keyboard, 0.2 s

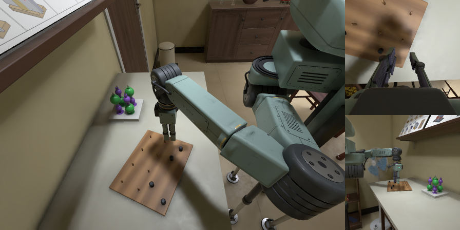R -28 496 383, 0 100 0, 11 0 99, 36. Base. Camera 583, -3 72 69, 100 4 0

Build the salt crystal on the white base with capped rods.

> d23 f18 s21
